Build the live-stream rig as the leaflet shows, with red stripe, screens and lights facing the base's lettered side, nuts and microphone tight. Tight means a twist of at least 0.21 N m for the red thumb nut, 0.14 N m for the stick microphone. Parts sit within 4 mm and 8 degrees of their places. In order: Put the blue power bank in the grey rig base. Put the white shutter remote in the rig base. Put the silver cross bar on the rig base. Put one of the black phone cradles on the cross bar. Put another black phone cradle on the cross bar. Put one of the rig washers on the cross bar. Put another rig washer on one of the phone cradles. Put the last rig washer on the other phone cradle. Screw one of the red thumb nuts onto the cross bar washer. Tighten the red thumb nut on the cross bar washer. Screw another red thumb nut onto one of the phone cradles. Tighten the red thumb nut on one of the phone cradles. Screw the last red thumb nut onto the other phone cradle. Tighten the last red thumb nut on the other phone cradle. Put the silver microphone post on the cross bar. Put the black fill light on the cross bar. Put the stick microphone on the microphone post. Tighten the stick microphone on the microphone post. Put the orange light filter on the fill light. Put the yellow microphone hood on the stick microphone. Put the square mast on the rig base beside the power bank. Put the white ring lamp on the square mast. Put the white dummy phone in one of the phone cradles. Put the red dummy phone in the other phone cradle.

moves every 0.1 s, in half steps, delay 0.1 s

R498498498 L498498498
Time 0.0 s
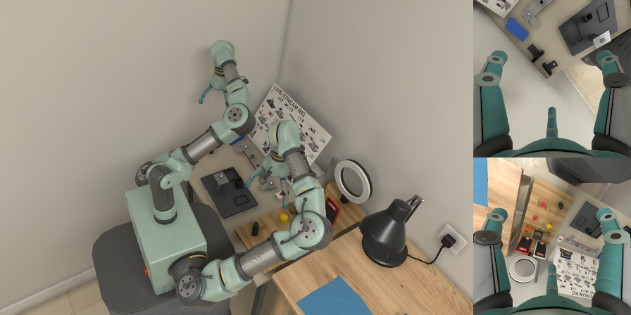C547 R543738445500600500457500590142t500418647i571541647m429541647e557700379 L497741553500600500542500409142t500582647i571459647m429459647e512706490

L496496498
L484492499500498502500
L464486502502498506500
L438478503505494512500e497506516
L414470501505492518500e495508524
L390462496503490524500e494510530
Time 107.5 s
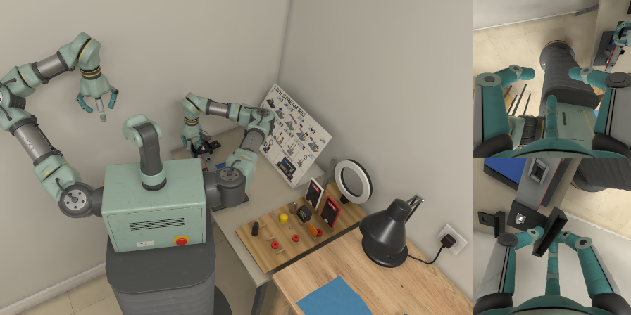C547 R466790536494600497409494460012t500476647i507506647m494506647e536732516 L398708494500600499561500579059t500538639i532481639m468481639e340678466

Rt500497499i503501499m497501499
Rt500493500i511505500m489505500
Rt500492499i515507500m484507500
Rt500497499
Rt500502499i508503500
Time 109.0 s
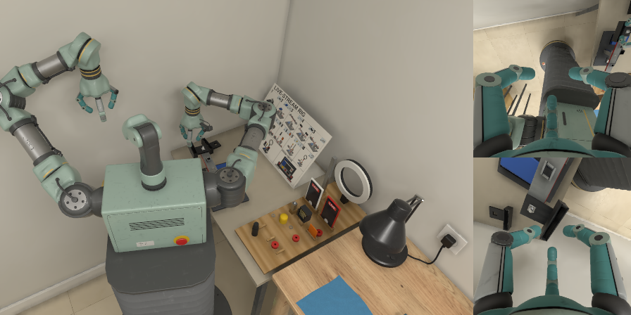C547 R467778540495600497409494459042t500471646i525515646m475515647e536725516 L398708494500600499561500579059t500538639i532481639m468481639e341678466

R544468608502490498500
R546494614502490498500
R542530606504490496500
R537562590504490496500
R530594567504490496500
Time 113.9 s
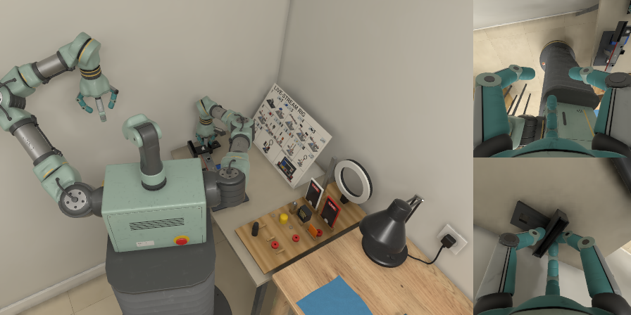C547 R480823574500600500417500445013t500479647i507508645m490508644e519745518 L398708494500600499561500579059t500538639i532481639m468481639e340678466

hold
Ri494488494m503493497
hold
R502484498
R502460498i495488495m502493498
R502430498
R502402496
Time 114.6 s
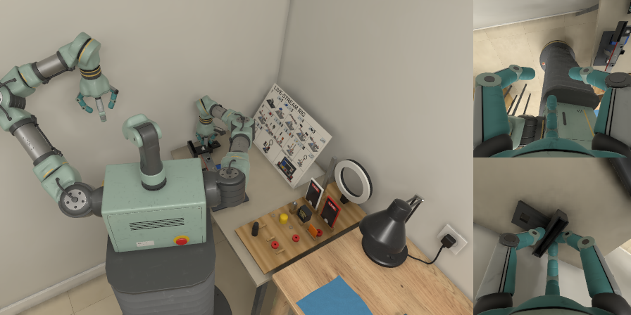C547 R480821574500600500417500445013t500479647i507508645m490507644e520744518 L398708494500600499561500579059t500538639i532481639m468481639e340678466

R502384496i496487495m501494498
R500374496
R500372496
R500370498t500514494i497487495m500494499
R500378496
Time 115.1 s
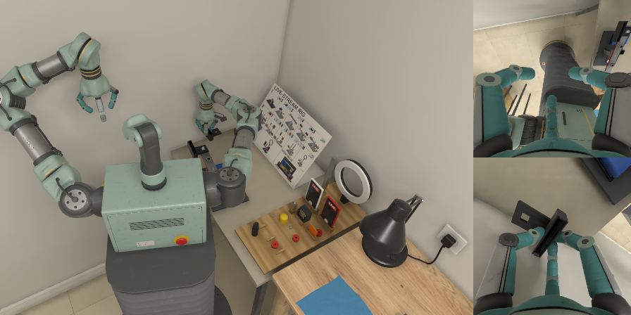C547 R480798574500600501417500445013t500478647i508507645m490507644e525730519 L398708494500600499561500579059t500538639i532481639m468481639e340678466

R502388498
R502408496
R500426498
R500448496i497488496m499493499
R500470498
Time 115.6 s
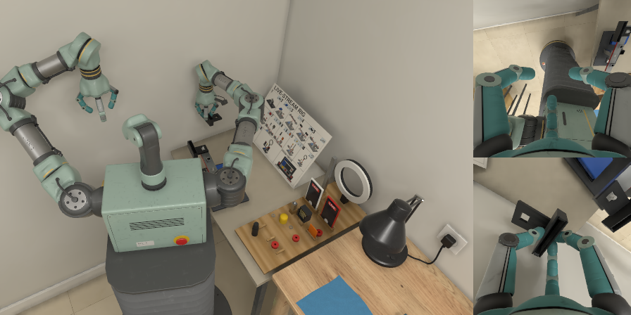C547 R480776574500600500417500445014t500478647i508507645m489507644e525716519 L398708494500600499561500579059t500538639i532481639m468481639e340678466

hold
hold
hold
B499502496
B497507483
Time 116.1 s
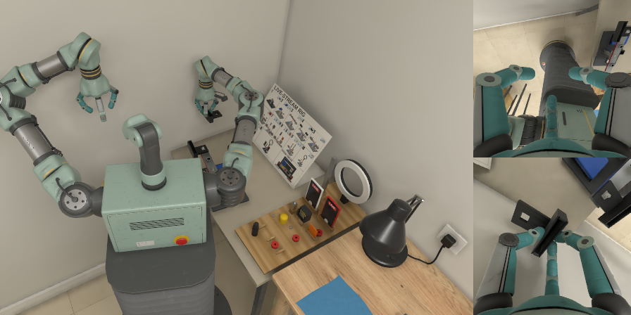C547 R480773575500600500417500445014t500478647i507507645m489506644e525714519 L398708494500600499561500579059t500538639i532481639m468481639e340678466

B494514465
B491521449
B489526438
B489527434
B490526436
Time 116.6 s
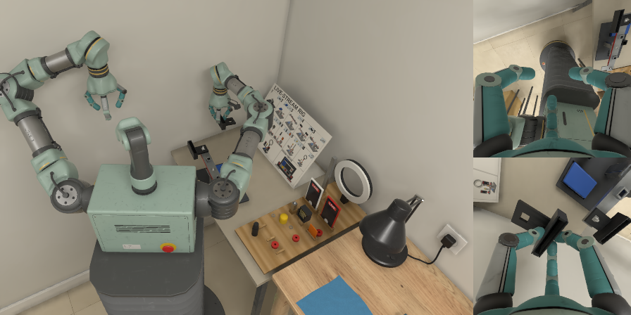C547 R498772563500600500409500459014t500478647i507507645m489506644e532714504 L404708496500600499573500568059t500538639i532481639m468481639e341677476

B491523444
Rt500515493m499494499 B493518457
B496510475
hold
R504498496
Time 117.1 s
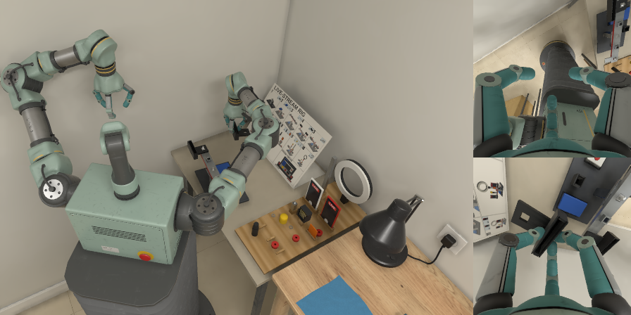C547 R511772550500600500404500474014t500478647i507507645m489506644e537714483 L408708499500600499583500556059t500538639i532481639m468481639e345678490

hold
hold
hold
hold
hold
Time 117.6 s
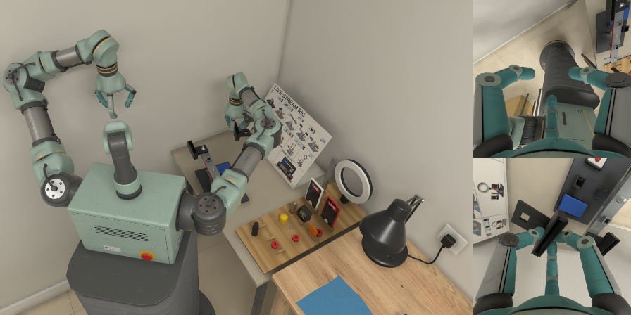C547 R512773550500600500404500473014t500478647i507507645m489506644e537714483 L409708499500600499582500557059t500538639i532481639m468481639e345678490

hold
hold
hold
R500500496 L500500496
R500508496e492514504 L500510496e502514502
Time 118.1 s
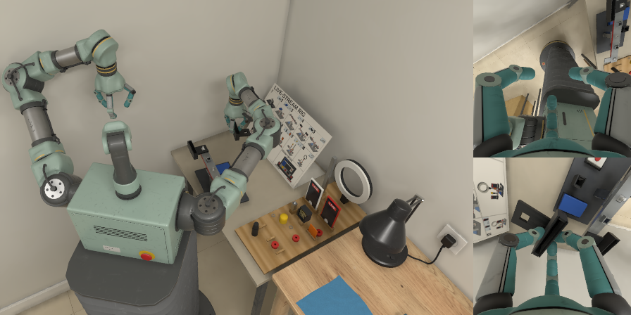C547 R512773550500600500404500473014t500478647i507507645m489506644e537714483 L409708499500600499582500557059t500538639i532481639m468481639e345678490

R500524496e492530504 L500524496e502528502
R500542496e492548504 L500542498e502546502
R500556498e492560504 L500556498e502558504
R500564498e492564504 L500564498e500566506
R500560498e492562504 L500560496e500562504
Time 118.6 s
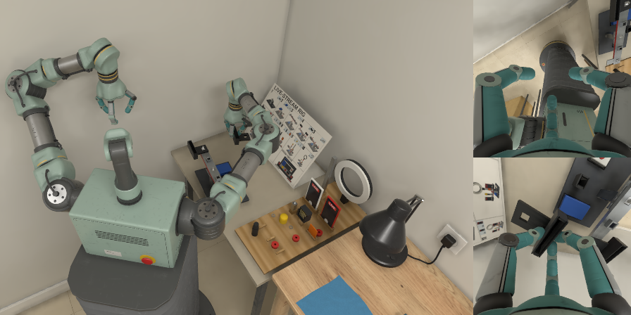C547 R512781550500600500404500473014t500478647i507507645m489506644e537721483 L409716499500600499583500557059t500538639i532481639m468481639e345684490

R500556496e494560504 L500556496e502558504
R500546496e494554504 L500548496e502552502
R500544496e492552504 L500546496e502550502
R500542496e492550504 L500544496e502548502
R500542496e492548504 L500544498e502548502
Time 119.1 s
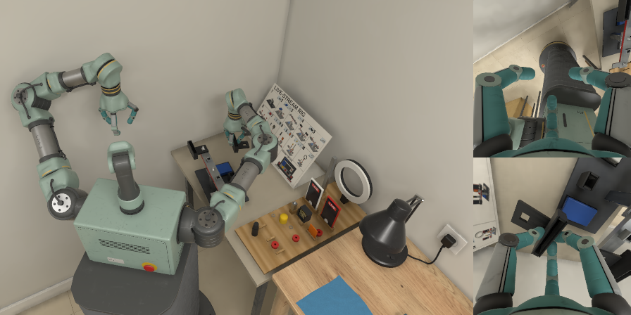C547 R512792550500600500404500473014t500478647i507507645m489506644e537733483 L409728499500600499583500556059t500538639i532481639m468481639e345696491

R500544496e492548504 L500544498e502548502
R500546498e492550504 L502546498e502550502
R500544498e492550504 L502544496e504548500
R500536498e492546504 L502536496e506542496
R500520496e492532504 L500520496e504528496
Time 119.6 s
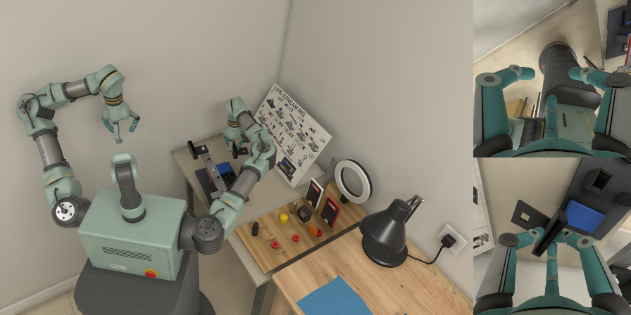C547 R512803550500600500404500473014t500478647i507507645m489506644e537743483 L409738499500600499583500556059t500538639i532481639m468481639e345706491

hold
hold
L500500498
hold
hold
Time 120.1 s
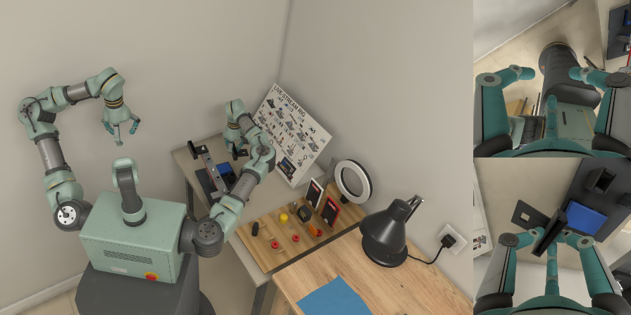C547 R512804550500600500404500473014t500478647i507507645m489506644e537746483 L409740499500600499583500556059t500538639i532481639m468481639e345709490

hold
R497468488500498500500
R493434476
R490400464500496500500
R487388453500496500500
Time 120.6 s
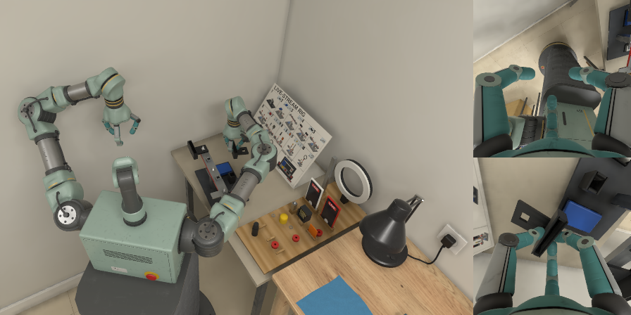C547 R511798548500600500404500472014t500478647i507507645m489506644e538744482 L409740499500600499582500557059t500538639i532481639m468481639e345710490

R483390439500494500500
R478400423500494500500
R473424403500494500500
R468446390500494500500
R465470378498494500500
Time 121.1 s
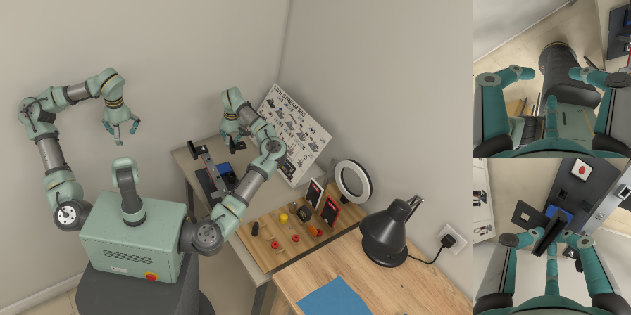C547 R507778533500600501405500469014t500478647i507507645m489506644e544730475 L409740499500600499582500557059t500538639i532481639m468481639e345710490

R463484374498494500500
R463494372498494500500
R463498372498494500500
R463498372
R463498372498496500500
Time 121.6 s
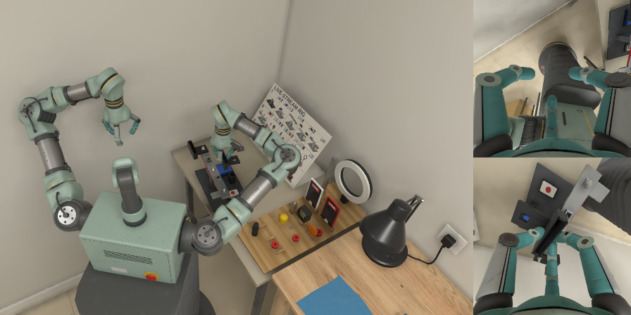C547 R499775507500600501407501465014t500478647i507507645m489506644e554729466 L409740499500600499582500557059t500538639i532481639m468481639e345710490

R463500374498494500500
R463504378
R471516397498496502500
R478528423
R486538455498498502500
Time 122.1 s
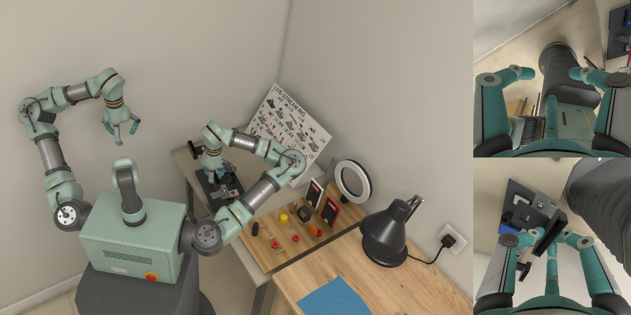C547 R492777482500600501408501462014t500478647i507507645m489506644e558731463 L409740499500600499583500557059t500538639i532481639m468481639e345710490

R493536478 L500498498
R496526492
hold
hold
hold
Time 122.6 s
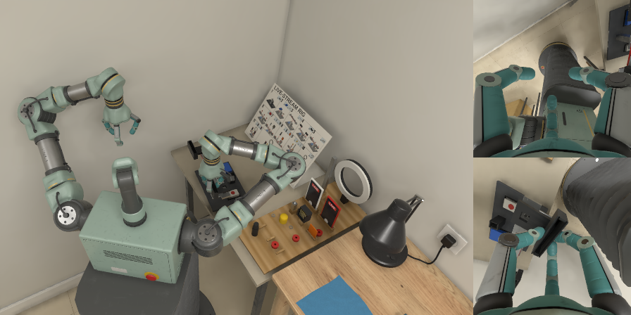C547 R491783478500600500408500461014t500478647i507507645m489506644e558736464 L409740499500600499583500556059t500538639i532481639m468481639e345710490

hold
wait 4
R500504496508492494500
R500508494511488489500
R500510492511488489500
R498510494
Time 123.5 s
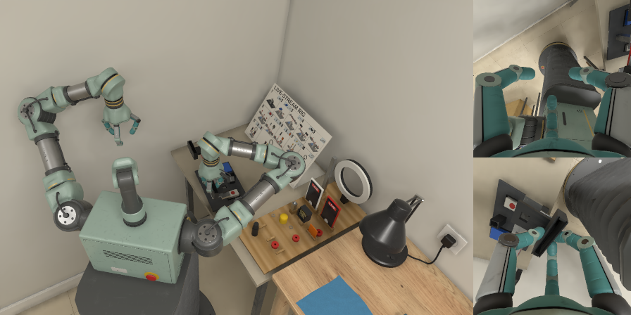C547 R491784478502600503409503458014t500478647i507507645m489506644e557736465 L409740499500600499582500557059t500538639i532481639m468481639e345710490

R498514496
R500520498
R500516498
hold
hold
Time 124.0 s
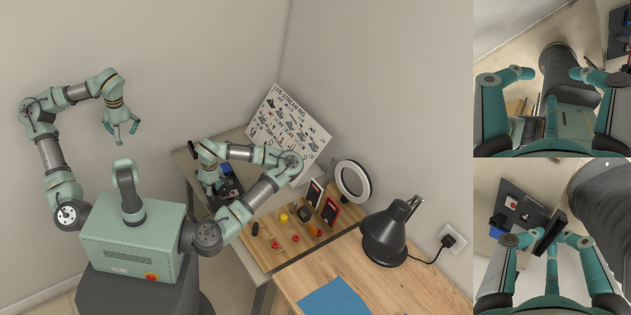C547 R491787478505600506411507456014t500478647i507507645m489506644e557737466 L409740499500600499583500557059t500538639i532481639m468481639e345710490

hold
R500500496
R500502496500500502500
hold
R500502496
R500502496
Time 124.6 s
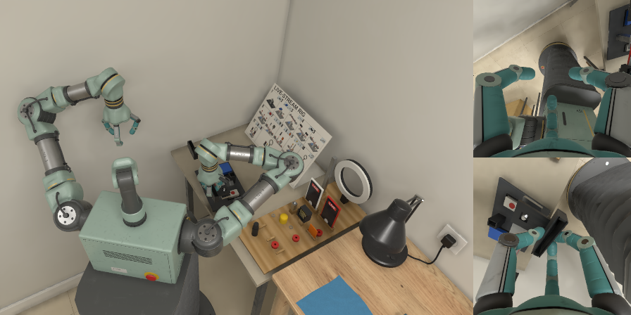C547 R491788478504600506411506456014t500478647i507507645m489506644e557738466 L409740499500600499583500557059t500538639i532481639m468481639e345710490

R500502498
R500504498
R500506498
R500508498
R500506498
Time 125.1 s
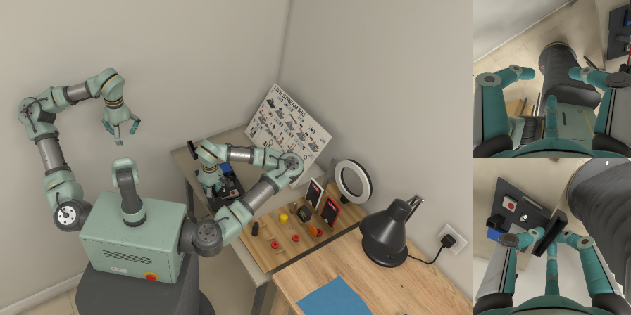C547 R491789478504600506411506456014t500478647i507507645m489506644e557739466 L409740499500600499583500557059t500538639i532481639m468481639e345710490

R500504498
hold
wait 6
R498500498
hold
hold
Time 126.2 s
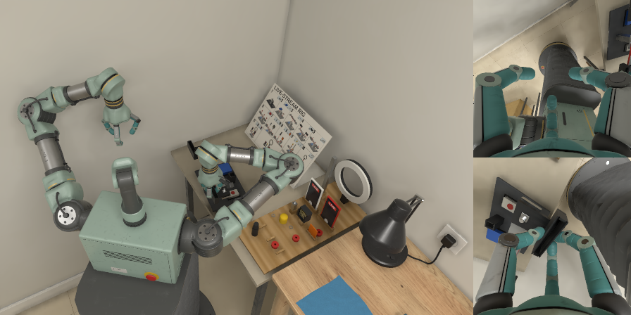C547 R491791478504600506411506456014t500478647i507507645m489506644e557739466 L409740499500600499583500557059t500538639i532481639m468481639e345710490

R500498498
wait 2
Rt500508497i498495498m500497499
Rt500501500i499500500m501500500
Rt500499500i501501500m499501500
Rt500497500i503501500m497501500
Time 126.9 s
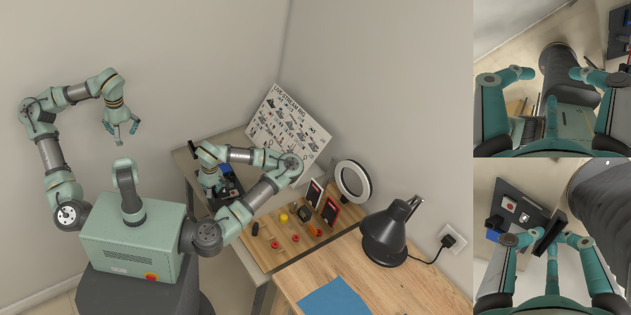C547 R491791478504600506411506456015t500477647i507508646m489507644e557739466 L409740499500600499583500557059t500538639i532481639m468481639e345710490

Rt500496499i504501500m495501500
Rt500493499i513505500m490504501
Ri514506501m490505502
Rt500499500m492505502
Ri506502501
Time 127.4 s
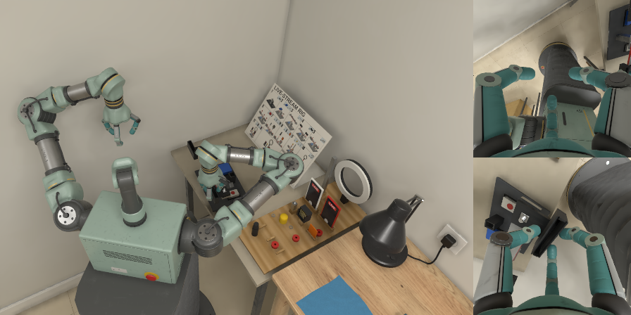C547 R491791478504600506411506456036t500470647i520513646m479511646e557740466 L409740499500600499583500557059t500538639i532481639m468481639e345710490

hold
Rt500501500i502500500
Rm499501500
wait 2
R500476498
R500454498
R498444498
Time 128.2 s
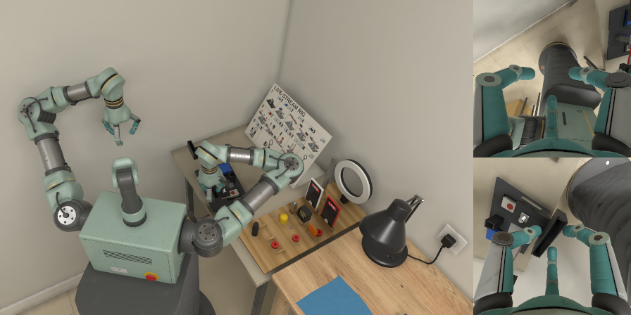C547 R491790478504600506411506456040t500472647i524514646m476514646e557739466 L409740499500600499583500557059t500538639i532481639m468481639e345710490

R498452496
R498470498
R500484498
hold
hold
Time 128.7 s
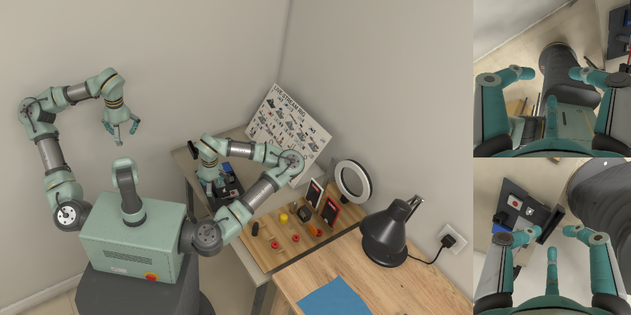C547 R491782478504600506411506456040t500472647i524514646m476514646e557734465 L409740499500600499583500557059t500538639i532481639m468481639e345710490

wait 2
Rt500492503i507504503m493504503
Rt500475505i522513505m478512505
Rt500458502i537521502m463521502
Rt500457497i538522497m462522497
Ri527515495m473516495
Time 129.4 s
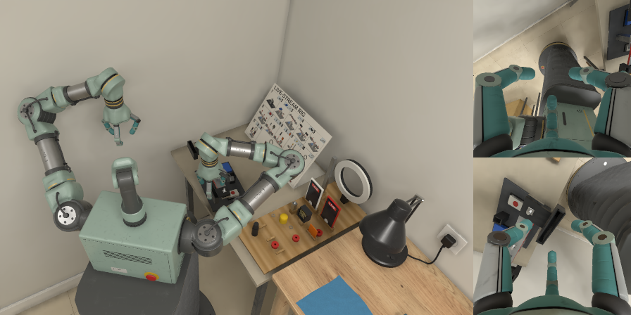C547 R491782478504600506411506456087t500447652i544526651m456525652e557734465 L409740499500600499583500557059t500538639i532481639m468481639e345710490

Rt500486496
Rm495503498
hold
Rt500502500i499500500m501499500
R516482497500498500500t500515500i491495500m508495500
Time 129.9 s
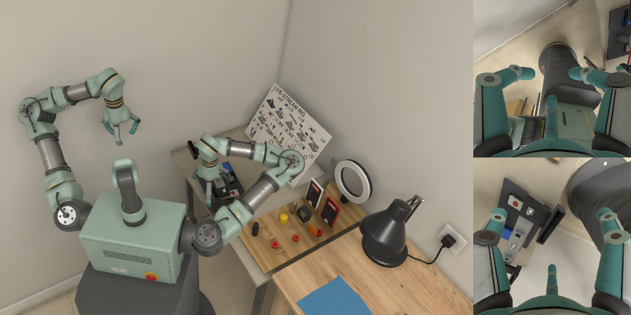C547 R491782478504600506411506456142t500418646i571541647m429541647e557734465 L409740499500600499583500557059t500538639i532481639m468481639e345710490

R542458498t500513500i490494500m510494500
R576444498498498500500t500510500i491495500m509495500
R604446498498498502500t500506500i491495500m509495500
R622462500498498502500i491495500m509495500
R632476499498498502500t500505500i491495500m509495500
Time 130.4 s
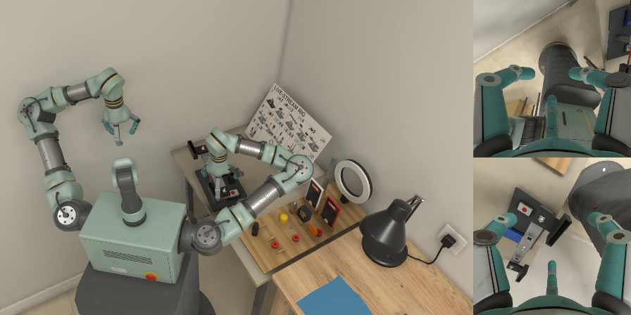C547 R501775478503600505411505455119t500433647i559534647m441534647e564730454 L409740499500600499582500557059t500538639i532481639m468481639e345710490

R634488499498496500500t500505500i491495500m509495500
R634496499498496500500t500507500i491495500m509495500
R630510499498496500500t500508500i491495500m509494500
R626526499498496500500t500508500i490494499m510494499
R614554500t500508499i490494495m510494495
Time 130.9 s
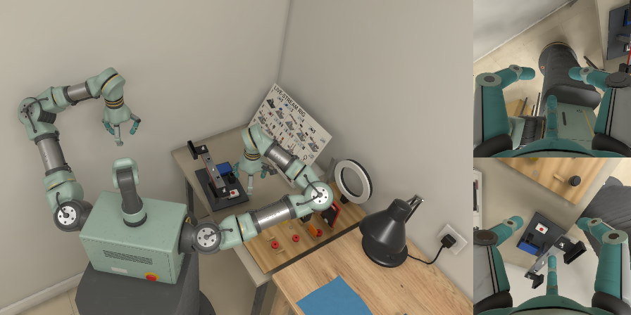C547 R530772478501600503412503453091t500443647i545526647m455526647e577734430 L409740499500600499583500557059t500538639i532481639m468481639e345710490

R596580499498496500500t500508500i490494491m510494491
R572604498t500508500i489494487m511494487
R552616499498496500500t500512493i490494490m510494490
R538624500498498500500t500512490i490495495m510495495
R532626498498498500500t500512487i491495498m509495498
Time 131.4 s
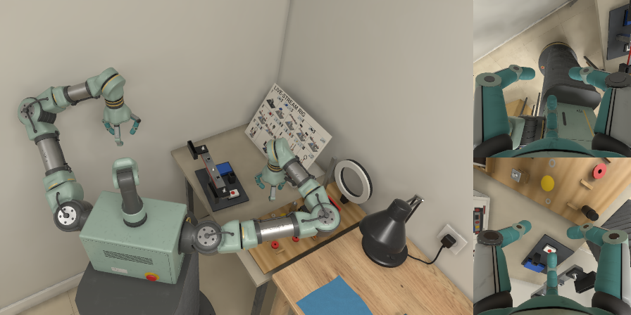C547 R550790478500600502413501450055t500457645i528516634m472516634e582745417 L409740499500600499583500557059t500538639i532481639m468481639e345710490

R524618497498498500500t500511492i495497500m505497500
R518606497t500508496i496497500m504498500
R510584497t500506499m502499500
R504562498t500506500
R500536498t500503499i499500499
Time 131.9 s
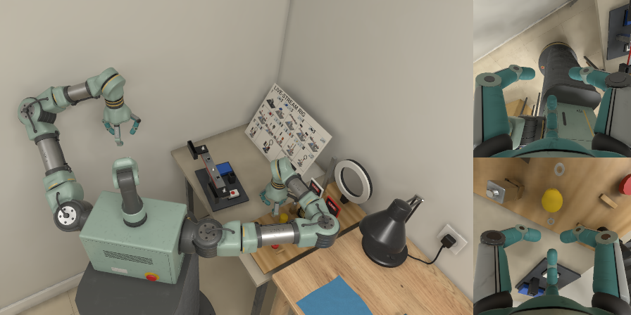C547 R555815478500600500414500449031t500473633i519511633m481511633e583753414 L409740499500600499583500557059t500538639i532481639m468481639e345710490

R498516498t500504498i496498497m504498497
R498504498t500500499i499500500m501500500
Rt500502499i497498498m504498498
Rt500500501i502501501m499501501
Rt500501501
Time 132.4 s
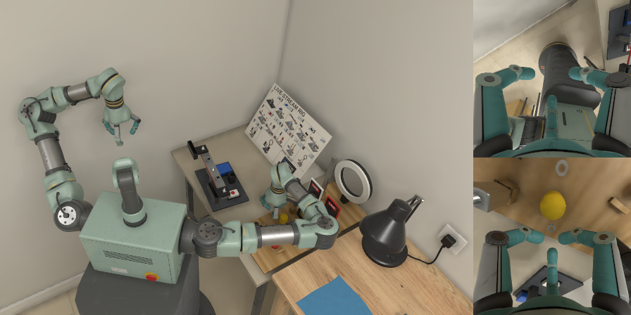C547 R555820478500600500414500449023t500478631i516509631m484510631e583754413 L409740499500600499583500557059t500538639i532481639m468481639e345710490

Rt500501501m498501501
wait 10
R498496500
hold
R496494500
hold
hold
hold
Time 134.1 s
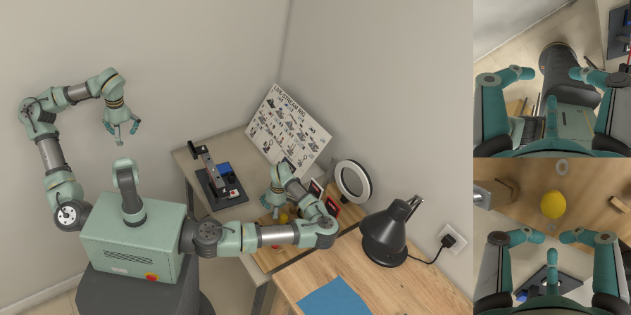C547 R555819479500600500414500449026t500479633i518510632m482511632e583754414 L409740499500600499583500557059t500538639i532481639m468481639e345710490

R502510496
R506522494e500500500
R508532494
R504532496
R500532496
R498526498
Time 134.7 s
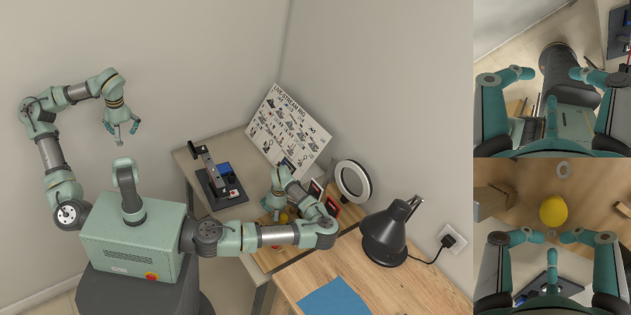C547 R556824478500600500414500449026t500479633i518510632m482511632e583755413 L409740499500600499582500557059t500538639i532481639m468481639e345709490

R498516498
R498506498
hold
hold
Rt500504500i497498500m503498500
Rt500505500i496498500
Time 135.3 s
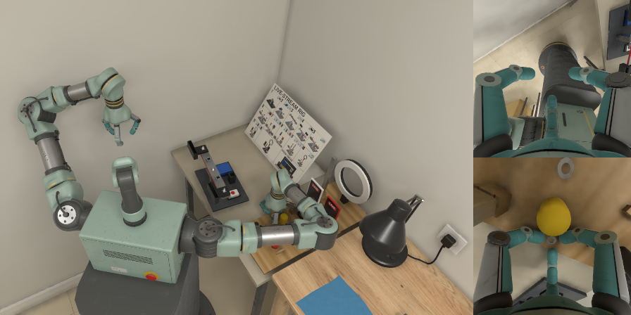C547 R556828478500600500414500449026t500479632i518510632m482511632e583756414 L409740499500600499582500557059t500538639i532481639m468481639e345710490

Rt500505500m504497500
Rt500504500i496498500m504498500
Rt500504500i496498500m504498500
Ri496498500m504498500
Rt500504500i496498500m504498500
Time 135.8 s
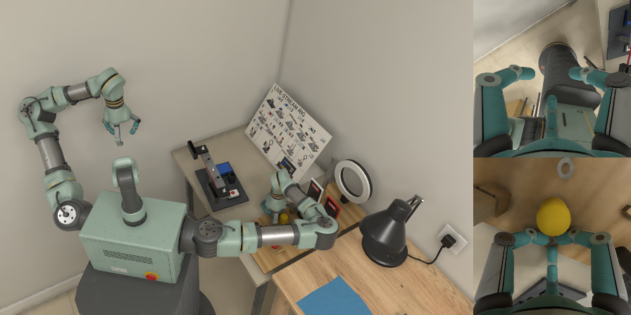C547 R556828478500600500414500449013t500486632i513508632m487508632e583756414 L409740499500600499582500557059t500538639i532481639m468481639e345710490

Rt500504500i496498500m504497500
Rt500501499i498499499m502499499
Rt500502497i496497496m504497496
hold
hold
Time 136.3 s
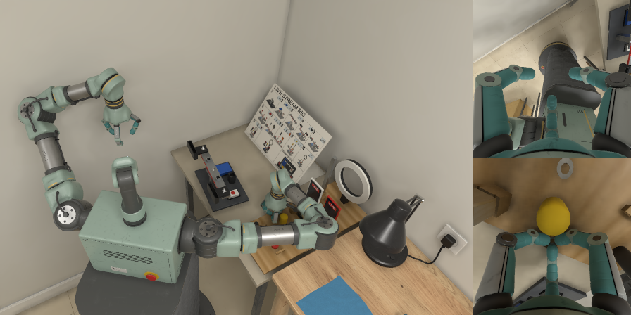C547 R556828478500600500414500449010t500487633i511507633m489506633e583756414 L409740499500600499583500557059t500538639i532481639m468481639e345710490

hold
R498490498
R498482498
R498468500
R492456502500498500500
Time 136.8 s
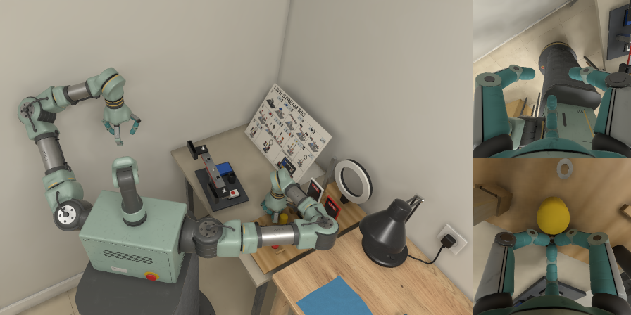C547 R556827478500600500414500449010t500487632i511506632m489506632e583756413 L409740499500600499583500557059t500538639i532481639m468481639e345710490

R469444514500496500500
R439436529500490500500
R414434543500488500500e484472583 Le502500500
R401434551500486500500e477464599
R397436554500484500500e471462604
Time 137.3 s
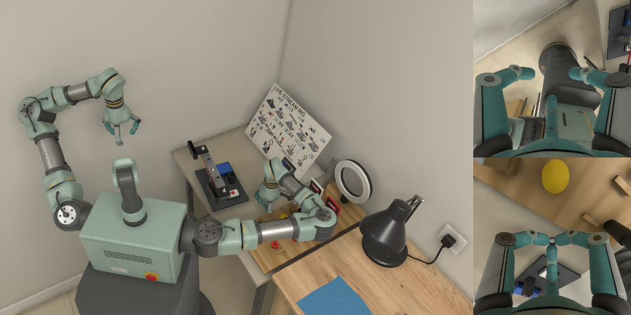C547 R546815483500600500417500444010t500487632i511506632m489506632e582753420 L409740499500600499582500557059t500538639i532481639m468481639e345710490

R395438552500484500500
R395438552500484500500
R395438552500484500500
R395440552500484500500
R395440554500484500500
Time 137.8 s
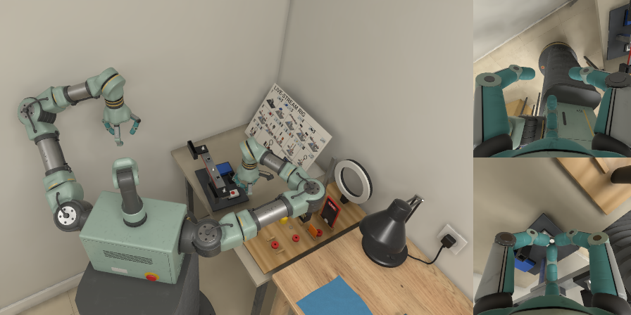C547 R524802495500600500424500435010t500487632i511506632m489506632e574745442 L409740499500600499583500556059t500538639i532481639m468481639e345710490

R395440552500484500500
R395438554500484500500
R395440552500484502500
R399444551502486502500
R412464543502488502500
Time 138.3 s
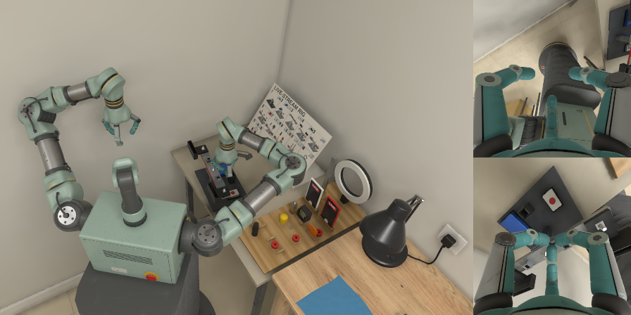C547 R502790507500600500432500427010t500487632i511506632m489506632e560736462 L409740499500600499583500557059t500538639i532481639m468481639e345710490

R430488534500490500500
R457512520500492500500
R480526509
R496524500
hold
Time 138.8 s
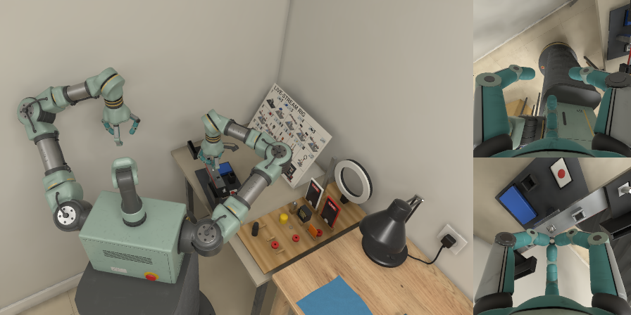C547 R491790513500600500437500423010t500487632i511506632m489506632e549734473 L408740499500600499583500556059t500538639i532481639m468481639e345710490

hold
hold
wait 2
Rm505499497
hold
hold
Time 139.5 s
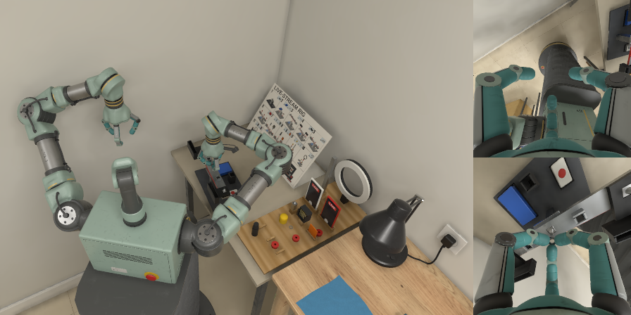C547 R491791513500600500437500422010t500487632i511506632m489506632e549735473 L409740499500600499583500557059t500538639i532481639m468481639e345710490

hold
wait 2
R502498496
hold
hold
R500498498
